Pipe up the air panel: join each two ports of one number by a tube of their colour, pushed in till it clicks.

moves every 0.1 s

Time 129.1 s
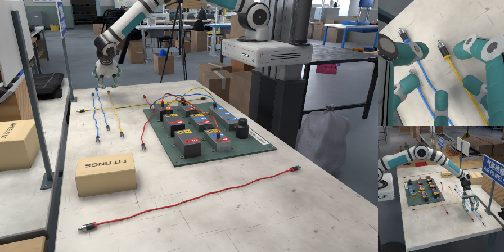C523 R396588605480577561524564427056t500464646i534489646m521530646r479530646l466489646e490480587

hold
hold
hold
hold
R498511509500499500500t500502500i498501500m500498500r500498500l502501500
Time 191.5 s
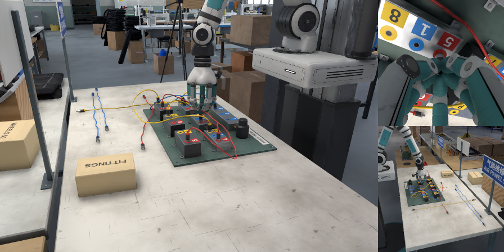C523 R508586495498599485491485402004t500488647i512495648m505507645r493507646l488495647e555433516

R501506501m494496497r509498497
R501508501m494497497
R502509501r508499498
R503511501m494498498r508500498
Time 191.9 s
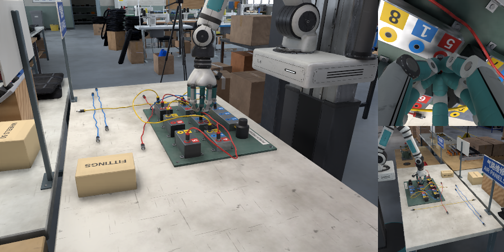C523 R508587495498599485491485401004t500488647i512495648m505506645r494506645l488495648e554434516

R503512501501500499500
R502510502m494499499r508500499
Rr507501499
Rm495500499
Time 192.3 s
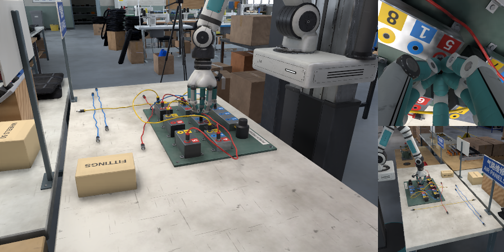C523 R508588494498599485491485401004t500488647i512495648m506507646r495507646l488495648e553434516

Rr507501499
R502509502m495500499
R502505502r506501500
R502501503m495500500r506502500
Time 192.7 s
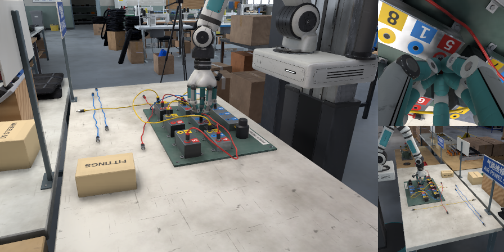C523 R508587494498599485491485401005t500488647i512495648m506508646r495508646l488496648e553434516

R501498502
R500496501t500499500i500501499m496501499r504502499l500500499
R500497501t500496500i504499499m498504499r502505499l496499499
Rt500493499i507498499m501508498r499509498l493498499
